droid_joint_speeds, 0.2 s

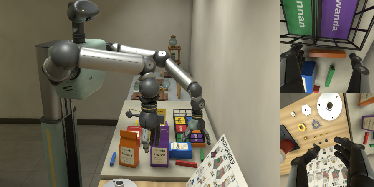R joints 127 49 -131 97 -75 21 43, 541 -357 265, 0 0 -100, 0 100 0, 38, tips 0 -29 145, 23 27 147, 0 27 147, -23 27 147. L joints 87 12 -123 55 -60 16 -26, 652 165 29, 1 0 -100, 96 29 1, 126, tips 0 73 145, 23 -72 147, 0 -72 147, -23 -72 147. Torso joints 742. Base. Camera 843 -1321 821, -31 89 -32, 95 33 -1

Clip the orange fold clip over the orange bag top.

[0.00, 0.00, 0.00, 0.00, 0.00, 0.00, 0.00, 0.70, 0.000, 0.000, 0.000, 0.000, 0.000, 0.000, 0.000, 0.000, 0.000, 0.000, 0.000, 0.000, -0.02, -0.06, -0.03, -0.06, -0.01, -0.01, 0.00, 0.00, 0.000, -0.014, -0.003, 0.000, 0.005, 0.000, 0.000, 0.005, 0.000, 0.000, 0.005, 0.000, 0.000, 0.000, 0.000, 0.00]
